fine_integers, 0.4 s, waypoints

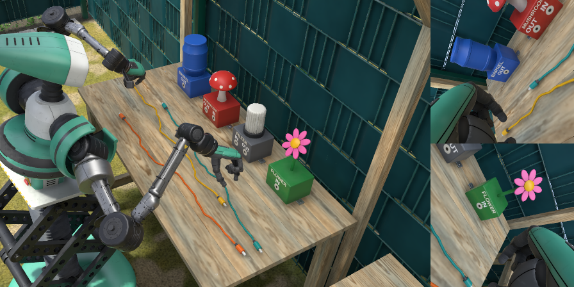R 373 -533 218, -4 -44 -90, 100 -7 -2, 18, tips 15 23 124, 16 69 125, 6 44 74, -10 40 66, -21 39 59. L 442 118 189, 4 44 -90, -100 6 -2, 14, tips 15 -25 124, 16 -65 124, 6 -44 74, -10 -40 66, -21 -39 59. Base. Camera -359 -1239 1235, 52 55 -65, 76 -65 5
37347,-53278,21792,20424,19199,-4855,1784,1508,2338,12404,1556,6871,12483,631,4373,7365,-1000,4022,6580,-2124,3937,5941,44229,11843,18912,-18978,20118,4210,1421,1535,-2520,12366,1605,-6496,12437,619,-4388,7373,-969,-4049,6555,-2100,-3915,5931,0,0,0

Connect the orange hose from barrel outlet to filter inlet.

34289,-61532,7878,19047,17198,-7332,2172,1508,2138,12404,1456,7271,12483,631,4373,7465,-1000,4022,6680,-2118,3832,5976,41308,15499,7965,-16957,18672,6294,2104,1469,-2142,12405,1492,-7232,12483,618,-4350,7428,-971,-4046,6615,-2100,-3918,5995,-9,-4,0
